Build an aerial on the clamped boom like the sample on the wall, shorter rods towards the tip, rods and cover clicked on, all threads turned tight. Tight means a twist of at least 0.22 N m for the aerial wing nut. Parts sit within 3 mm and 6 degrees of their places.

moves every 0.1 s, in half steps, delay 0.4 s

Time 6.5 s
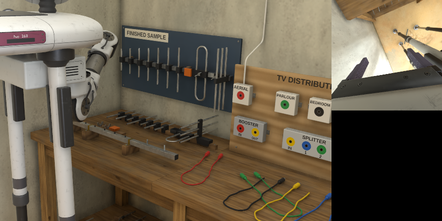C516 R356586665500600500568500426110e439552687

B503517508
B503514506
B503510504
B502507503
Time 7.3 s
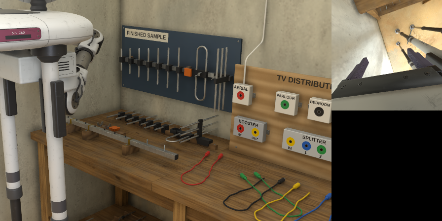C516 R343586677500600500571500430110e425552703

R526504502502500498460
R554510507502500498460
R583516512502500496460
R603520514504498496500
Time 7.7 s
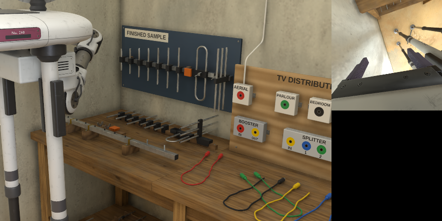C516 R342586678500600500571500430110e425552703

R613522515505498494500e612522468
R615522515505500494460e617514451
R615522515505500492460e621508435
R615522517505500492464e618506421
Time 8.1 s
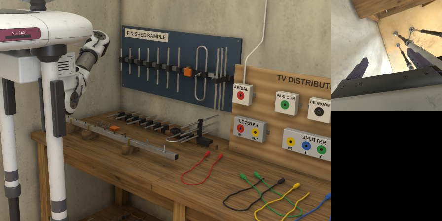C516 R355588679501600502571500430106e440557701

R615522517505498494500e618502401
R615522515505498494500e611502386
R613522515505500494500e598504377
R613520515505500494500e585502366
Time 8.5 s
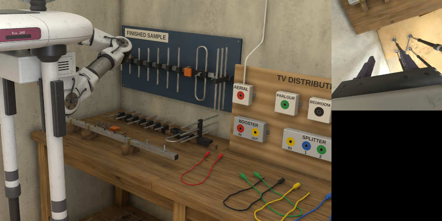C516 R380593683505600506572500431070e466560688

R613520515507500493500e573510366
R613522515507500493500e558508361
R613522517505498494500e544506358
R613520517505498494500e529506360
